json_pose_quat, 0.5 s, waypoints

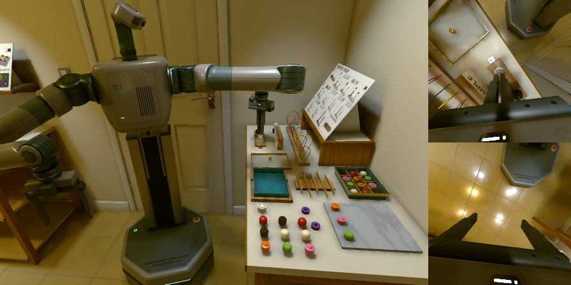R 465 -236 78, 0 0 -100, 0 100 0, 128. L -2 606 88, 0 0 -100, -72 -69 0, 7. Base. Camera 1152 160 635, -88 14 -45, 18 98 -6
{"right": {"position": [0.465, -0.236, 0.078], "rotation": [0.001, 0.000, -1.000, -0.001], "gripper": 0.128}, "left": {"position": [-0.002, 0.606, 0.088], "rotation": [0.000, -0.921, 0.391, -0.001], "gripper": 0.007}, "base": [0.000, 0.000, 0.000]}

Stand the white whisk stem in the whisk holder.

{"right": {"rotation": [0.000, 0.000, -1.000, -0.002]}, "left": {"position": [-0.002, 0.605, 0.079], "rotation": [0.000, -0.922, 0.387, -0.002], "gripper": 0.000}}
